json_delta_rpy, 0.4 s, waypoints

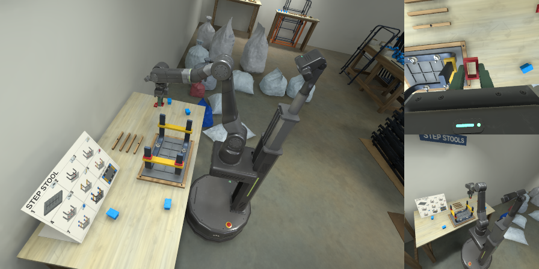R 563 -135 261, 0 0 -100, -2 -100 0, 27. Base. Camera 295 918 1047, -2 -73 -68, -98 -12 16

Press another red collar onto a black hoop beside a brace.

{"arm": {"position": {"x": -33.7, "y": 76.0, "z": 40.1}, "rotation": {"roll": 0.2, "pitch": -0.1, "yaw": 1.0}, "grip": 0.00}, "base": {"forward": 0.0, "left": 0.1, "turn_left": 0.0}}
